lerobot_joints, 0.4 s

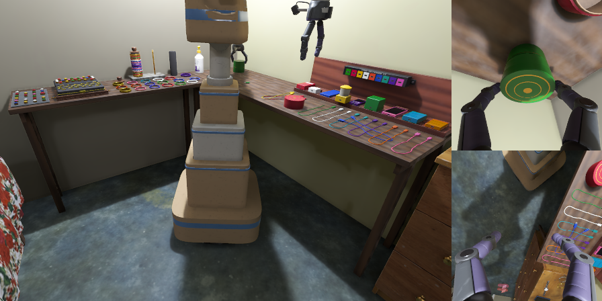R joints 123 56 -112 128 -83 17 110, 307 -338 1033, 0 0 -100, 64 77 0, 89, tips 0 -53 146, 0 53 146. L joints 41 89 -110 56 -10 12 60, 129 828 813, 14 36 -92, -93 38 0, 87, tips 0 53 146, 0 -50 147. Torso joints 548. Base. Camera 37 -1197 1142, 0 87 -49, 100 1 3
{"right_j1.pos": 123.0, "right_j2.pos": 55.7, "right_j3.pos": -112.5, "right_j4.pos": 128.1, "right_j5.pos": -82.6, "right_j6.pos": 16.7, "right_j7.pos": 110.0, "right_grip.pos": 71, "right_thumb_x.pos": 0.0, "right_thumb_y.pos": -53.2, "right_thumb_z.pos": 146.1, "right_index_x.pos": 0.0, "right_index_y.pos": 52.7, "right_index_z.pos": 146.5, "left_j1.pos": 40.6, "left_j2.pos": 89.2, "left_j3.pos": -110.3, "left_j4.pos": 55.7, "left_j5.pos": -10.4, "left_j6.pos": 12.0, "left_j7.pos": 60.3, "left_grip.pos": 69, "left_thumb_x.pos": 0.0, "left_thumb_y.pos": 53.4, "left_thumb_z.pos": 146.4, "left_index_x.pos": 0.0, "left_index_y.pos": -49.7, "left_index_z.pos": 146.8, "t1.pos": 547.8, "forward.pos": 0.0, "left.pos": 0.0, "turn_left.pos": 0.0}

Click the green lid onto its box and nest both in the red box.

{"right_j1.pos": 123.0, "right_j2.pos": 55.5, "right_j3.pos": -112.4, "right_j4.pos": 128.1, "right_j5.pos": -82.6, "right_j6.pos": 16.8, "right_j7.pos": 110.2, "right_grip.pos": 71, "right_thumb_x.pos": 0.0, "right_thumb_y.pos": -53.3, "right_thumb_z.pos": 146.1, "right_index_x.pos": 0.0, "right_index_y.pos": 52.7, "right_index_z.pos": 146.4, "left_j1.pos": 38.6, "left_j2.pos": 86.9, "left_j3.pos": -111.5, "left_j4.pos": 53.1, "left_j5.pos": -7.7, "left_j6.pos": 12.8, "left_j7.pos": 62.7, "left_grip.pos": 55, "left_thumb_x.pos": 0.0, "left_thumb_y.pos": 15.2, "left_thumb_z.pos": 140.2, "left_index_x.pos": 0.0, "left_index_y.pos": 2.8, "left_index_z.pos": 132.6, "t1.pos": 547.7, "forward.pos": 0.0, "left.pos": 0.1, "turn_left.pos": 0.0}
